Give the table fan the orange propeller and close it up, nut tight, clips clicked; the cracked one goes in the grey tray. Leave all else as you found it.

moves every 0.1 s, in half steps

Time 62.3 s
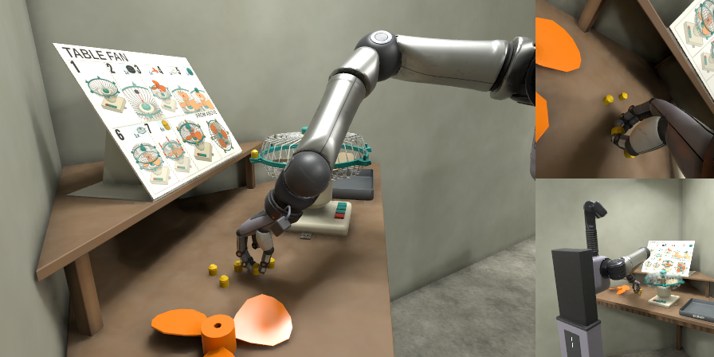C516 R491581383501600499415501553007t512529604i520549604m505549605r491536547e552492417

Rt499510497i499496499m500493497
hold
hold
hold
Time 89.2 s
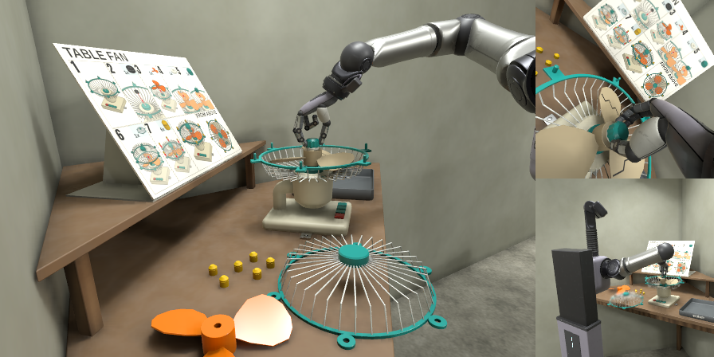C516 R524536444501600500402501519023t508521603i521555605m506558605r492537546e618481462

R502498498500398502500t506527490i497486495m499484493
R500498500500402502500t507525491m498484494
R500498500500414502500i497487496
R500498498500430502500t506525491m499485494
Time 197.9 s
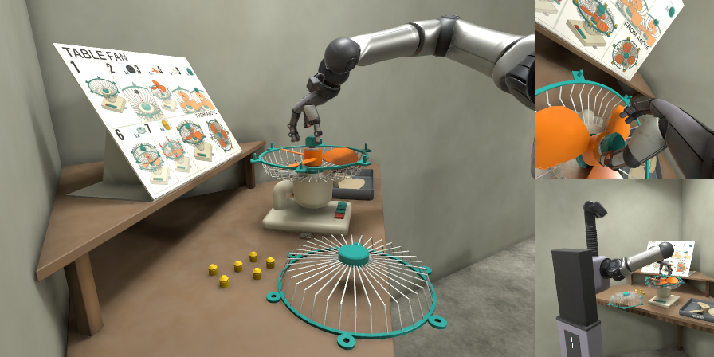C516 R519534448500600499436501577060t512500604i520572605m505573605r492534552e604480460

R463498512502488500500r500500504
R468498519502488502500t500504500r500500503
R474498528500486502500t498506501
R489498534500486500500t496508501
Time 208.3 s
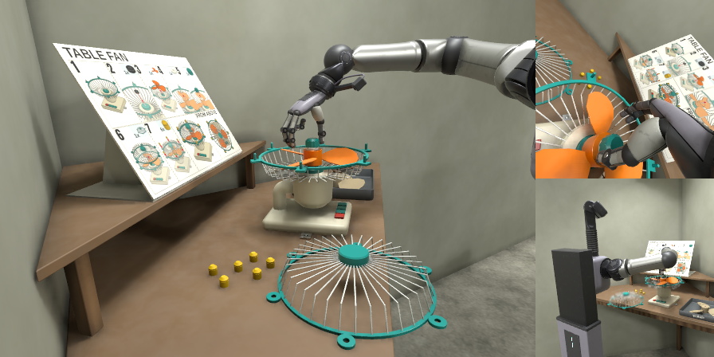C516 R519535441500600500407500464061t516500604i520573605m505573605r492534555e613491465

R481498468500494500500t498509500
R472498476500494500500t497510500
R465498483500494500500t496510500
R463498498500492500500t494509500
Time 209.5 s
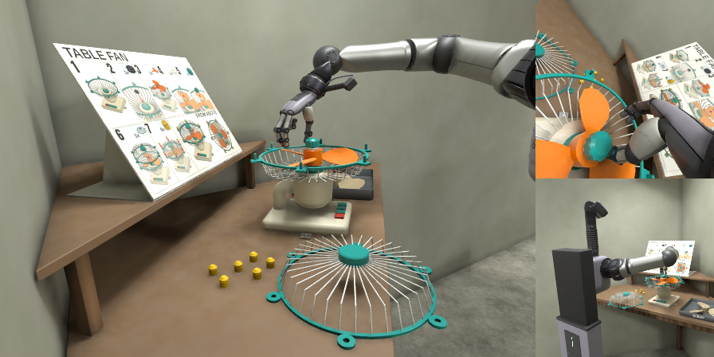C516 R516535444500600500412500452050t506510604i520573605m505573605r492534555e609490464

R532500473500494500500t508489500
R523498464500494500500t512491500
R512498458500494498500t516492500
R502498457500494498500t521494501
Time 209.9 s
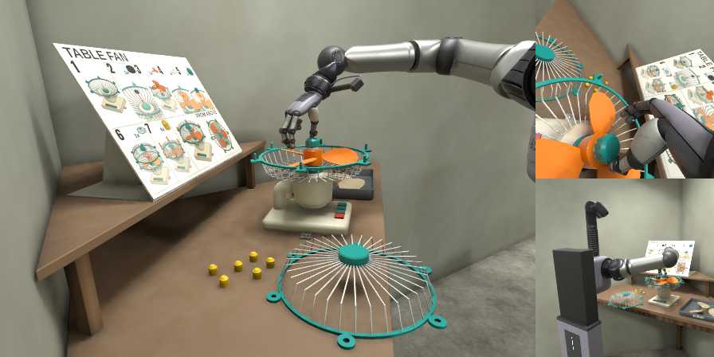C516 R518535442499600500414500449058t497503602i520573605m505573605r492534555e611490464

R492498459500496498500t525497501
R482496464500496498500t529500502e473498496
R473496468t532504502e465496493
R468496479500498498500t535509502
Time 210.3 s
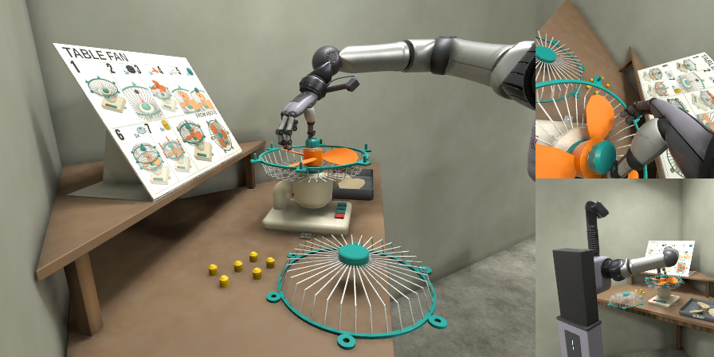C516 R515536440500600501417501445068t499493601i520573605m505573605r492534555e607490464

R470496490500496500500t535514501
R482496501498496500500t532518500
R499498504498496500500t528522499
R519500507500498500500t524519497
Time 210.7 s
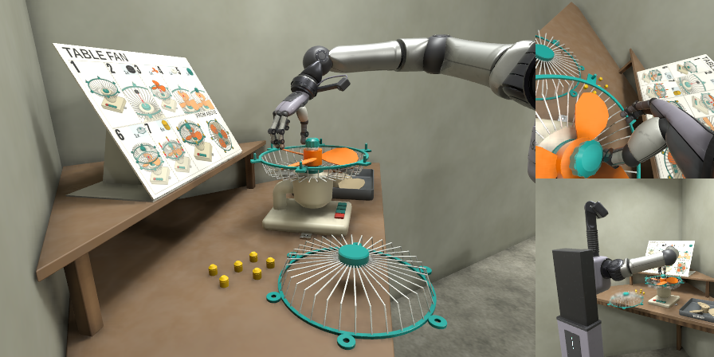C516 R512535441500600500419500441056t514505604i520573605m505573605r492534555e603489463

R538500508500498500500t520511497
R545498505500498500500t512501498
R540502498500496500500t506491501
R532498495500496500500t501484503
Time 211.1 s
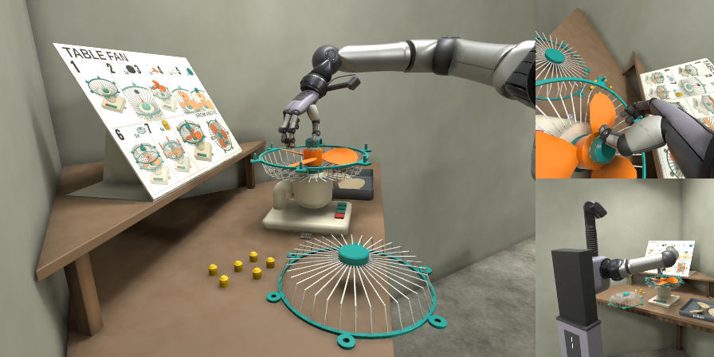C516 R518535441500600500421500439041t536520600i520573605m505573605r492534555e608491464

R522486497t496481504
R516476502t494484502
R517472507t487493502
R520480511t486498502
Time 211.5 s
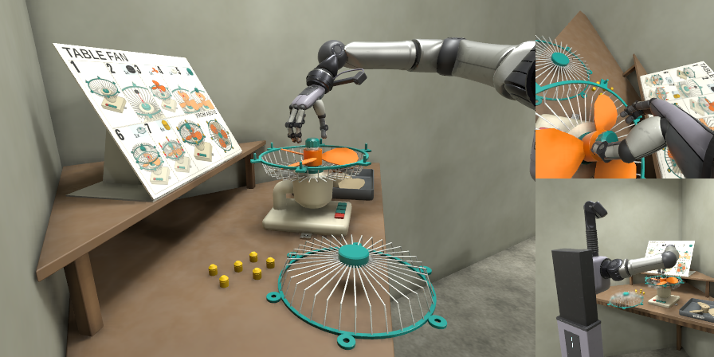C516 R521532443500600500421500439058t526503604i520573605m505573605r492534555e611491464

R520494513t488501501
R516510510t490502501
R511522506t493502500
R504522501t496501500
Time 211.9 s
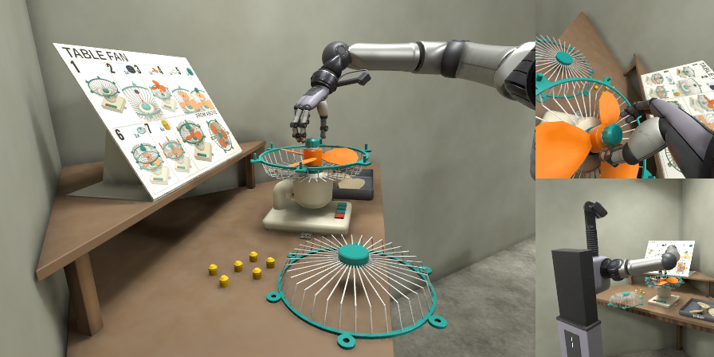C516 R524533444500600500421500439056t514505605i520573605m505573605r492534555e614493465

hold
hold
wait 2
R500502498t500508500i499492500m501492501
R502504498t500512500i499488500m501488501
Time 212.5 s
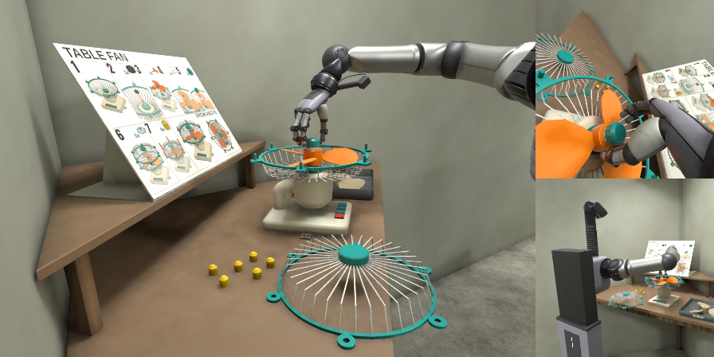C516 R524535445500600500421500439053t513506605i520572605m505571605r492534555e614493465

R502506498t500511500i500488500m500488500
Rt500510500i500488500m500488500
Rt500510500i500494500m500494500
R500500498t500503500i500494500
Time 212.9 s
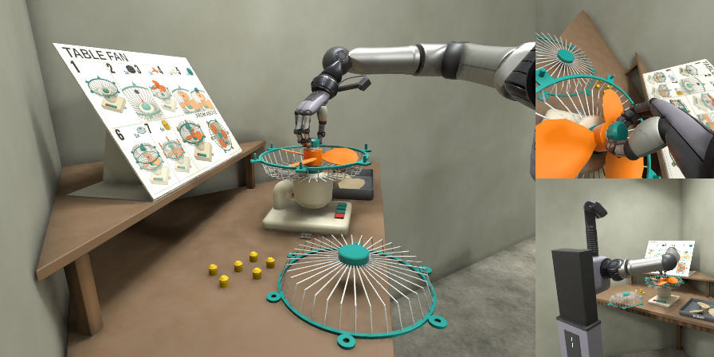C516 R524536444500600500421500439027t513518605i520558606m505558606r492534555e615494465

Rt500505498i499496499m500496498
Rt502519494i499490497m499489496r500500498
Rt503531488i498484494m499484493
Rt504533487i498483494m499484493r500500497
Rt504534486i497482494m500482492
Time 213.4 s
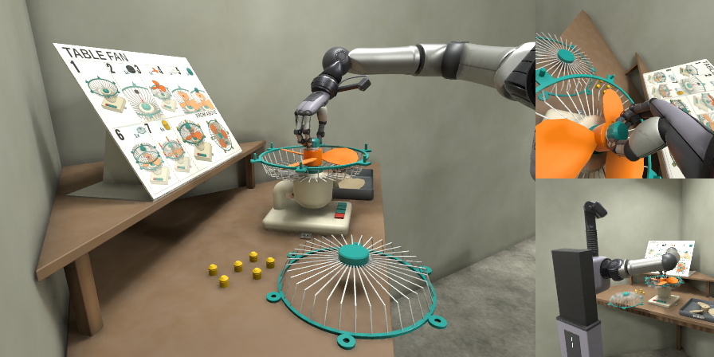C516 R524536445500600500421500439024t513520604i521556605m505557605r492534553e615494465

Rt504533486r500500498
Rr500500498
Rt504532487i497483494r500500498
Rt503530488i497484494m498484493r500500498
Rt503528489i498485495m498484494r500500498
Rt503527490m499485494r500501498
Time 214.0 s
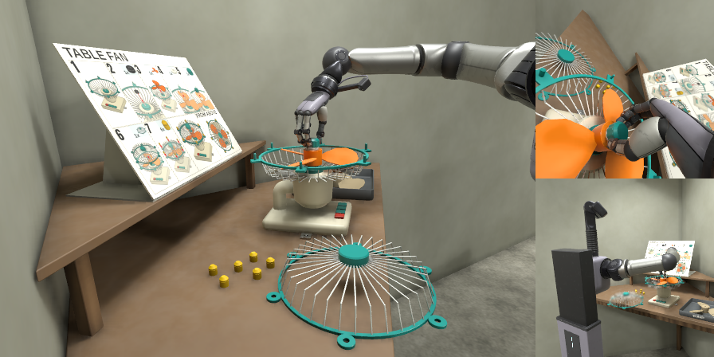C516 R524536444500600500421500439024t513520604i520556605m504557605r492534549e615494465

R500498498500502500500i498486495m500486494
R500498498500512500500t503526491i497486496r500501499
R502498498500528500500t502525492i497487496m500487495r500501499
R502498498500550500500
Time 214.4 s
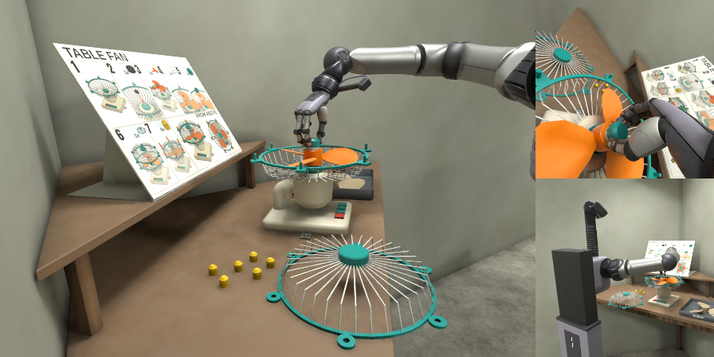C516 R524536445500600500417500444024t513520604i520556606m505557605r492535548e616494465

R502500498500568500500t502524492
R502500498500578500500
R502498498500582500500t503523492i498487496
R502498498500584500500
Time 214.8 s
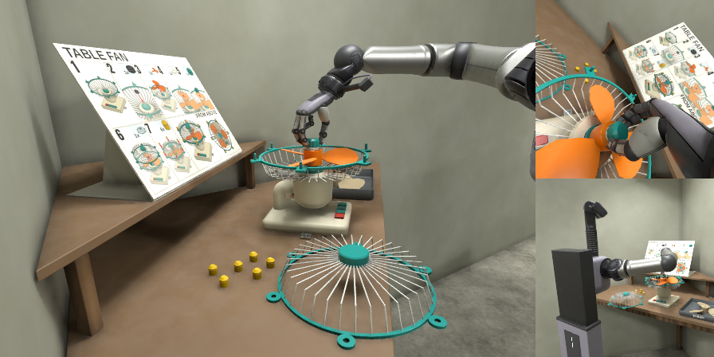C516 R524536444500600500402500482024t513520604i520556606m505557606r492536547e619494465

R502498498500584500500e492494499
R502498498500584500500t503524492
R502498498500584500500
R502498498502584500500
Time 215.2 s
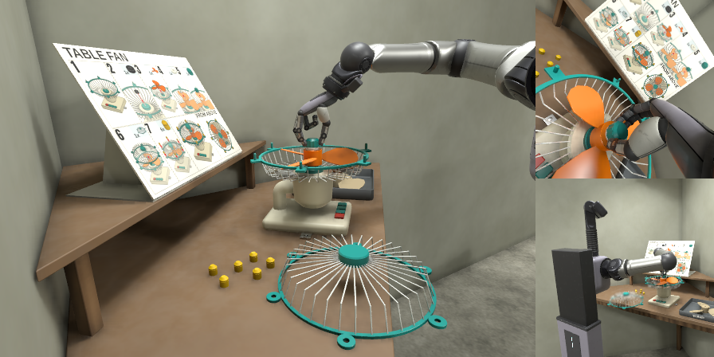C516 R524536445500600499405500530024t513520604i521556606m505557606r492536547e617492465

R502498498502584500500
R502498498502584500500
R502498498500584500500
R502498498500584500500
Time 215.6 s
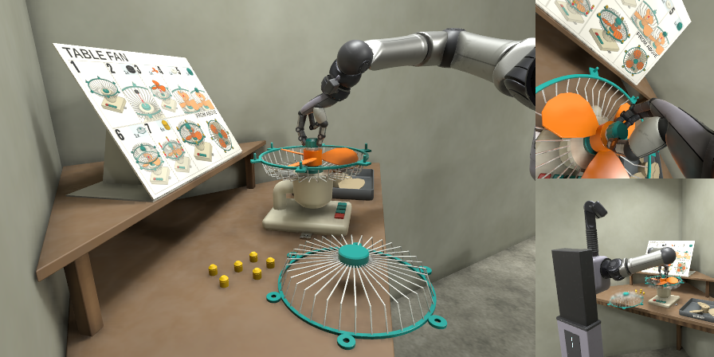C516 R524536445500600500426500567024t513520604i521556606m505557606r492536547e608486463

R502498498500584500500e432470476
R501498496502584498500
R501498496502580498500
R501498496502556500500
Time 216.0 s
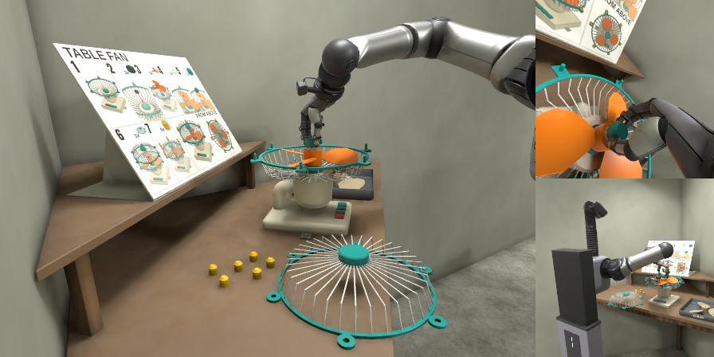C516 R524536445500600500472500596024t514520604i521556606m505557605r492536547e597480458

R501498496500530500500
hold
hold
hold
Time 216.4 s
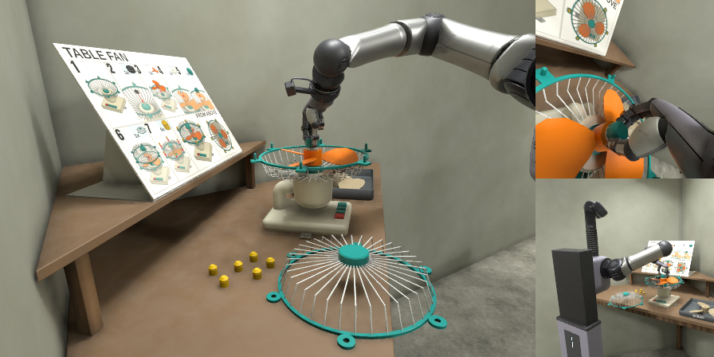C516 R524536445500600500485500599025t513520604i521556606m506557606r492536547e594479457

Rt501519495i498489497m500490496
Rt500506499i499496499m500496499
Rt500499500i500501500m500501500
Rt500498500i500502500m500502500
Rt500497500i500503500m500503500
Rt500496500i500503500m500503500
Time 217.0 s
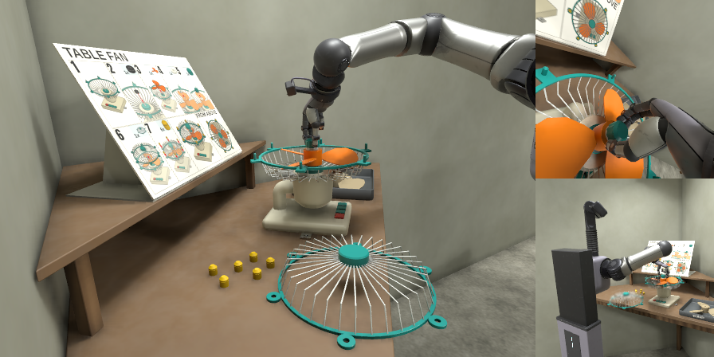C516 R524536444500600500485501599031t513517604i521560606m505560606r492536547e594479457

Rt500491499i499511499m500511499r500499504
Rt500493500m500509499r500498505
Ri499506499m500505499r500498505
Rt499499500i500501500m500501500r500499504
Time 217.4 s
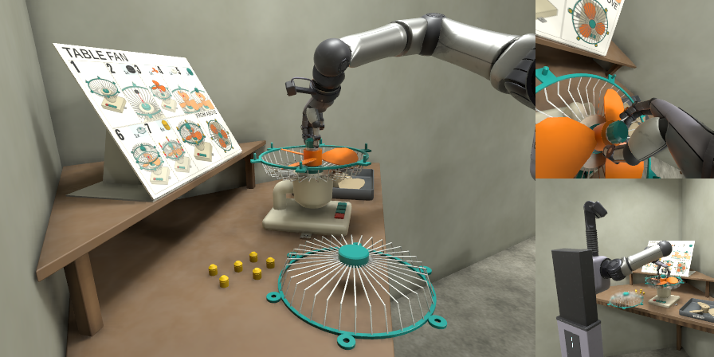C516 R524536444500600499484501599047t513510604i520569605m506569605r492534552e594479457

Rr500500503
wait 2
Rr500500501
R502498498500494500500
R502498498500462500500
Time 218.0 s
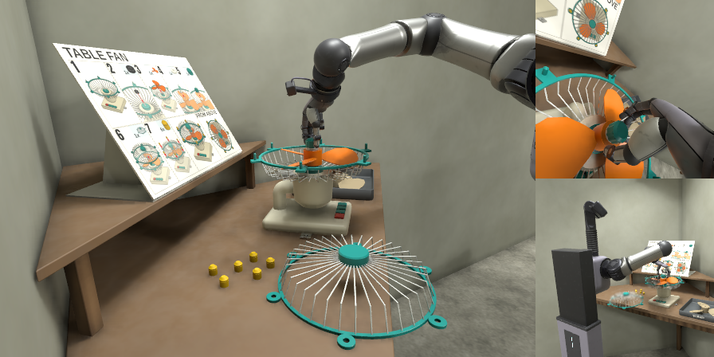C516 R524536444500600499484501599046t512510604i520569605m506569605r492534555e594479457

R502498498500424500500e563526529
R502498498500396500500
R502500498500386502500
R502498498500382502500
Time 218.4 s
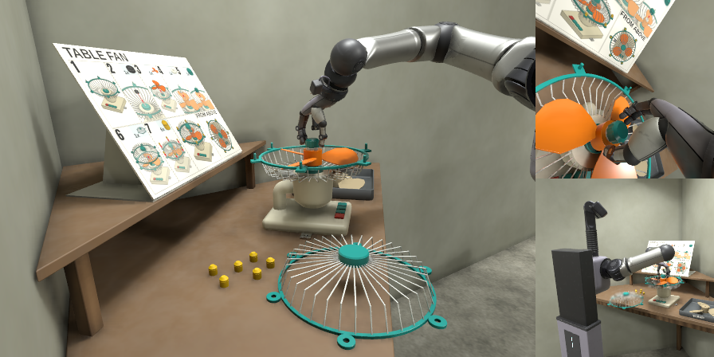C516 R524536445501600499438501578046t512510604i520569605m506569605r492534555e606484462

R500498498500382502500
R500498498500382500500
R500498500500382502500
R500498498500382502500
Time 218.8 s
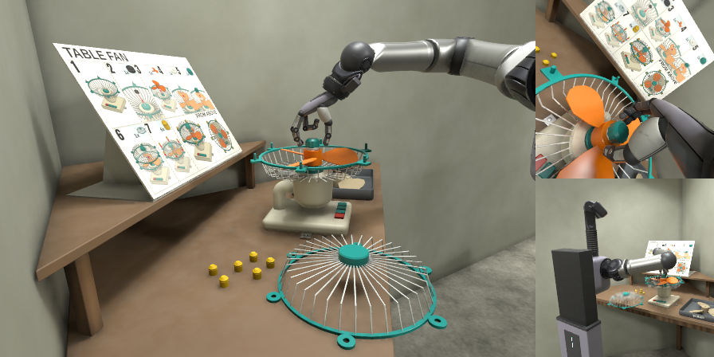C516 R524536444501600499402502521046t512510604i520569605m506569605r492534555e618492465

R500498500500382502500
R498498500500382502500
R498498498500388502500e470502501
R497496496498418502500
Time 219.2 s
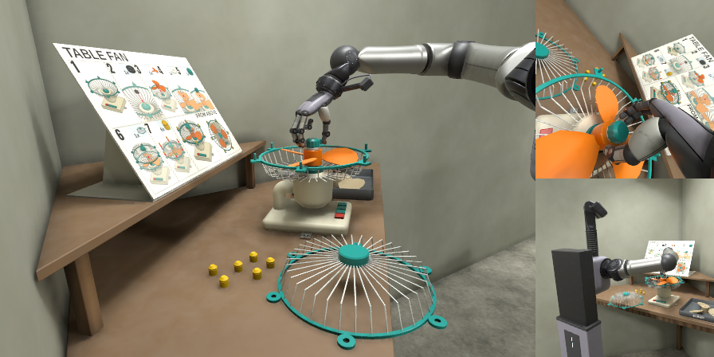C516 R524536445501600500411501455046t512510604i520569605m506569605r492534555e617493465

hold
R500498498500484502500
R502498498
hold
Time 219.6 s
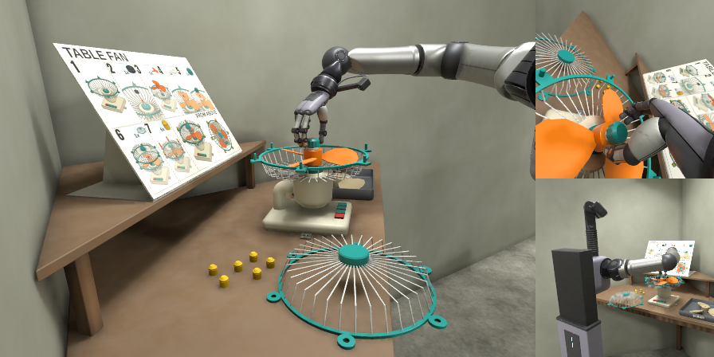C516 R524535445500600500421500438046t512510604i520569605m506569605r492534555e614494465

hold
hold
Rt500505500i500496500m500496500
Rt500512500i500488500m500488500
Rt500512500i500488500m500488500
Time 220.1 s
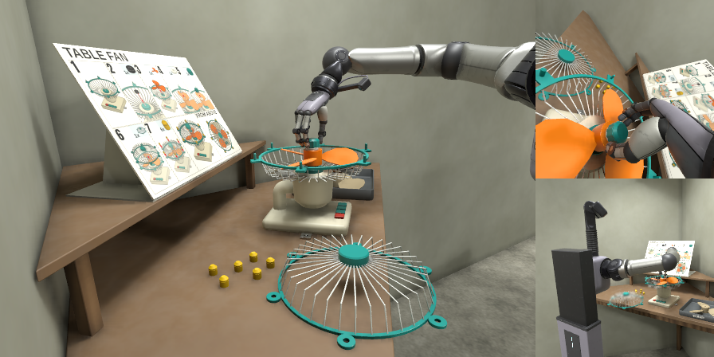C516 R524536445500600500421500438032t512517604i520562605m506562605r492534555e615494465

Rt500505500i500494500m500494500
Rt501507499i499498500m500498499r500500499
Rt502520494i498493497m499493496r500500498
Rt503531488i498486496m499487494r500500497
Rt504531487i498486495m499487494
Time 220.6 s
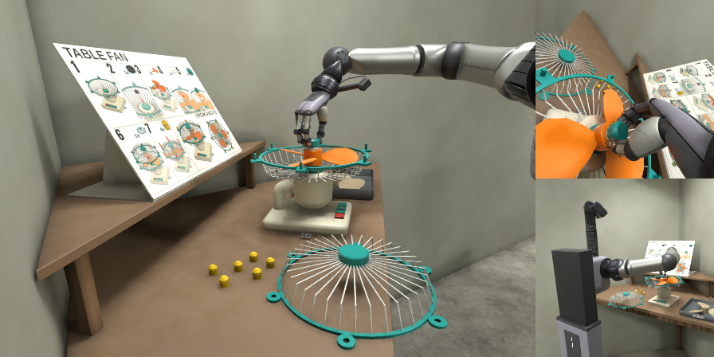C516 R524536445500600500421500438025t512521604i520558605m505558604r492534554e615494465

Rt504532486i498483495m500484494r500500498
Rr500500498
Rr500500498
Rr500500498
hold
Rr500500498
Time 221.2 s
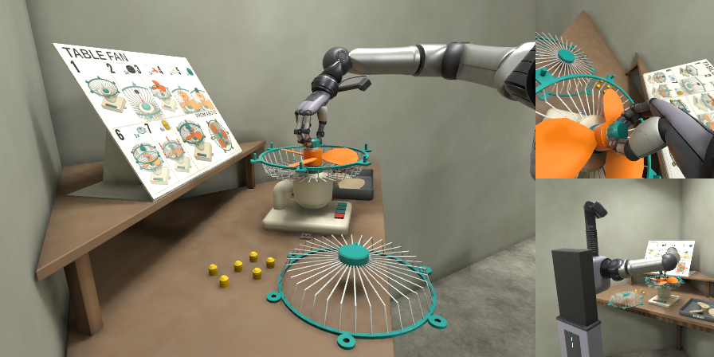C516 R524536445500600500421500438024t513521604i520557605m505558605r492534549e615494465

hold
hold
R499498496500514500500t503532486r500501499
R499498496500530500500
R499498496500552500500
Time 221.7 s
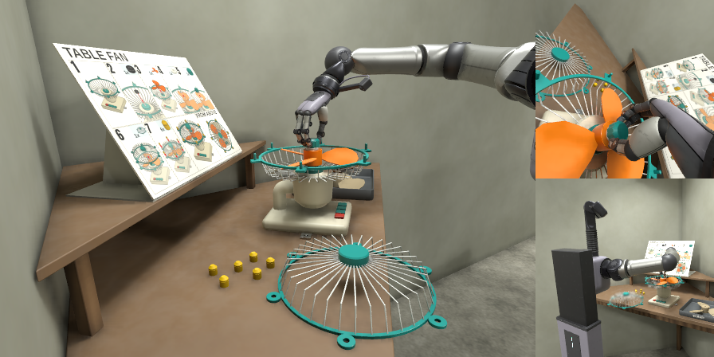C516 R524536445500600500416500447024t511521604i520557605m505558605r492535548e616494465

R498498498500568500500
R498498498500578500500r500501499
R498498498500582500500
R500498498500584500500
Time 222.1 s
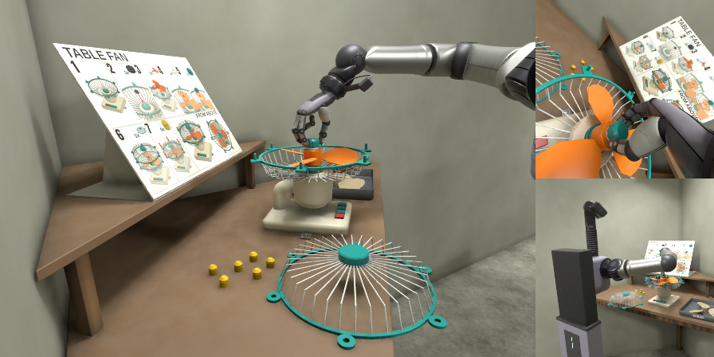C516 R524536444500600500401500488024t511522604i520557605m505558605r492536547e619494465

R500498498500584500500
R498498500500584500500
R498498500500582500500t509532486
R500498500500566500500
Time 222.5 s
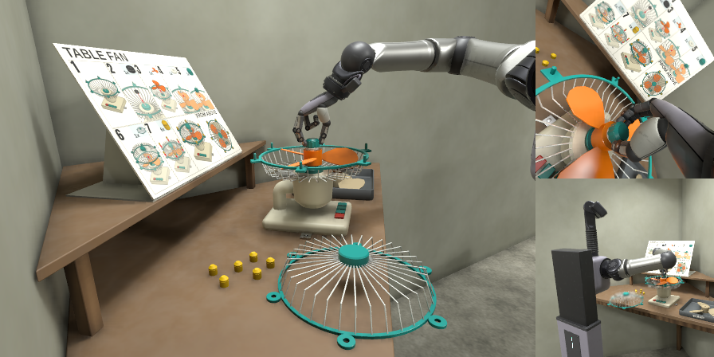C516 R524536444500600500406501535023t506522603i520556605m507559605r492536547e617491465

R500498502500550500500
R500500500500496500500t514531486i498486495m498483493
hold
Rt516532486i497486495
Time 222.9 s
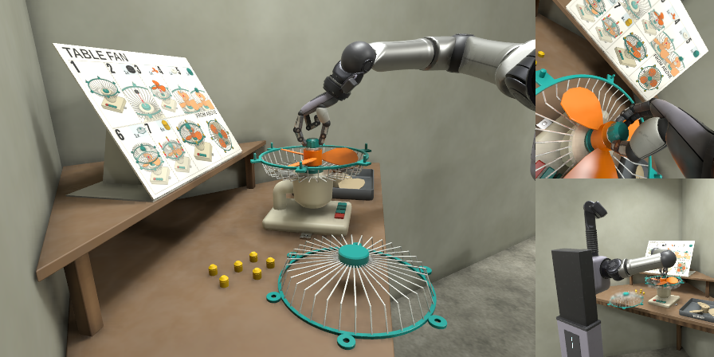C516 R524536444500600500407500538023t507522604i521556605m506559605r492536547e616490464

hold
hold
R500498500500514498500
R500498500500524498500
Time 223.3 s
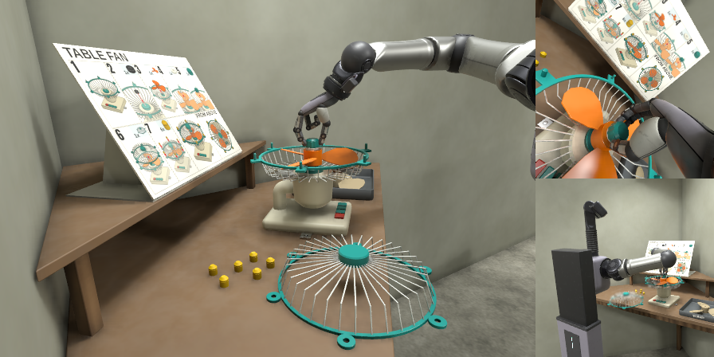C516 R524536444500600500408500539024t510522604i520557605m506559605r492536547e616490464

R500498500500522500500
R502498502500514500500
hold
hold
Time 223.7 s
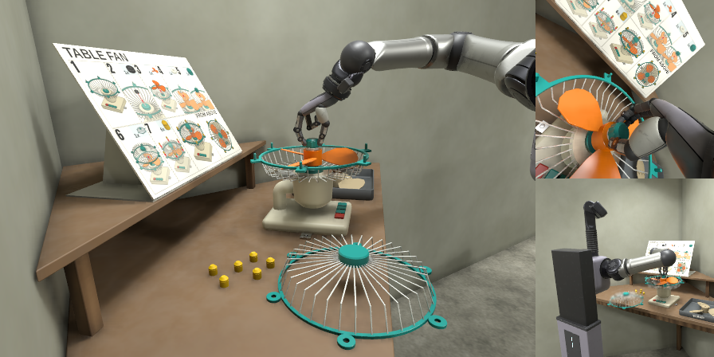C516 R524536444500600500411500546023t512522604i520556605m506559605r492536547e614489464

hold
R502498502500514500500
R502498502500524500500
hold
R502498502500514500500
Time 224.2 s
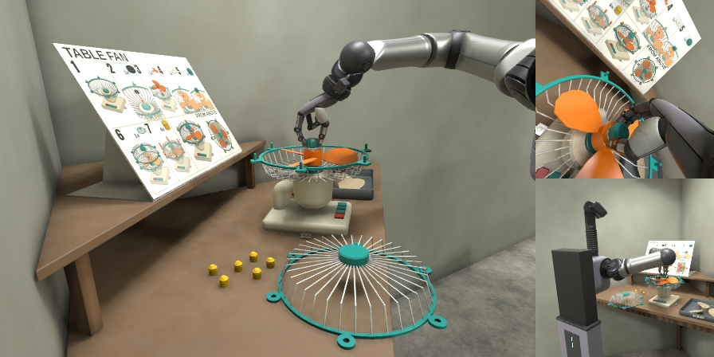C516 R524536444500600499415500553023t512522604i520556605m506559605r492536547e613487464

hold
hold
hold
R502498500500500500500
hold
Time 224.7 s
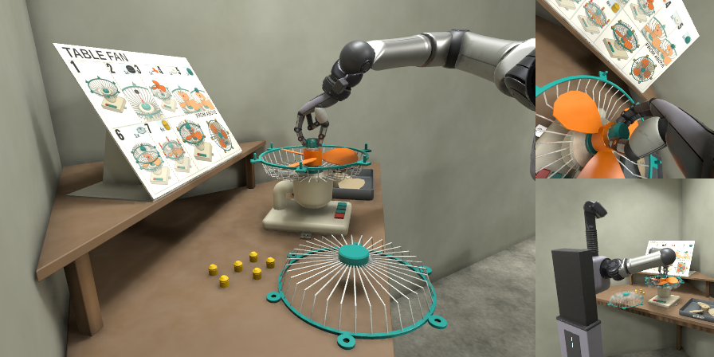C516 R524536444500600499416500554023t512522604i520556605m506559605r492536547e613487464

hold
R502498500t510532485m498482492
Rt509528488i498488496m498484494
R502498502t504512497i499495499m500493498
R503498504502504498500t500499500i500501500m501500500
Rt500498500i500502500m501502500
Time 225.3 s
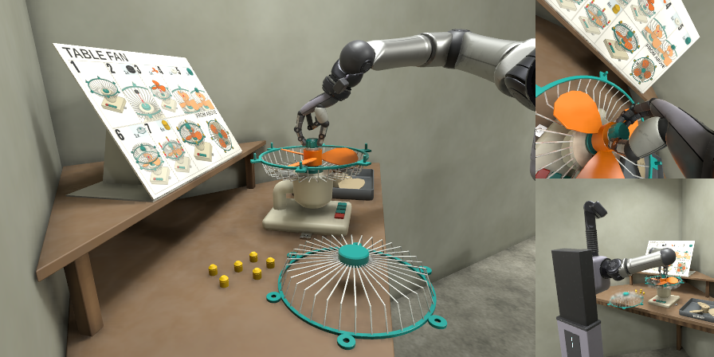C516 R524536444500600499416500554025t512521604i520557605m506560605r492536547e613487464

Rt500497500i500503500m500503500
R502498500500502500500t500497500i500503500m500504500
Rt500489500i500511500m500510500r500499503
Rt500483500i499519500m500517500r500498505
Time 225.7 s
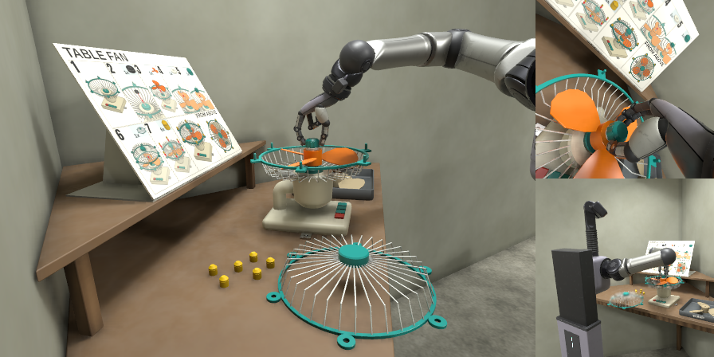C516 R524536445500600500417501555036t512515604i520563605m506566605r492535548e613487464

Rt501484500r500498505
Ri500509500m499507500r500499505
hold
Rt500499500r500500503
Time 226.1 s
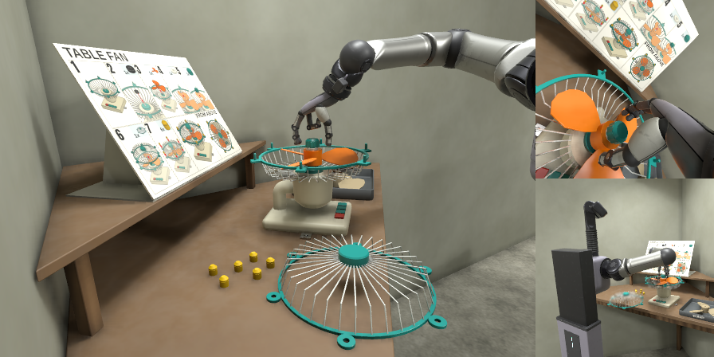C516 R524536444500600500417501555066t513500604i520579605m505579605r492533554e613487464

hold
hold
R500496498
R499476496
R501446494500498500500
